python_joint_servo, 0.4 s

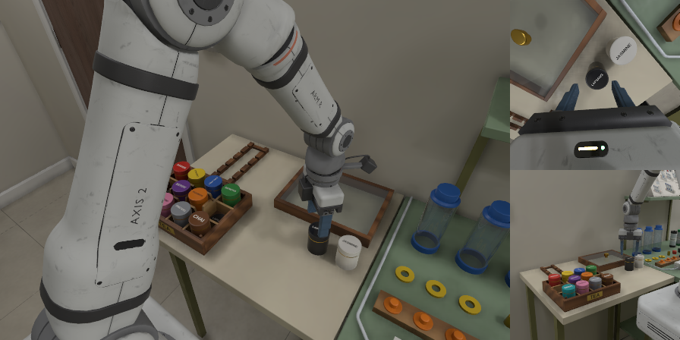R joints 9 23 119 0 38 33, 501 -67 95, -1 1 -100, -67 -74 0, 62. Torso joints 524. Base. Camera 53 -271 627, 60 50 -63, 61 -79 -5
arm.servo_j([0.152, 0.404, 2.080, 0.007, 0.668, 0.579])
arm.gripper.move(0.062)
torso.move(0.524)
base.move(0.000, 0.000, 0.000)

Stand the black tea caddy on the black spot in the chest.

arm.servo_j([0.169, 0.423, 2.078, -0.002, 0.649, 0.570])
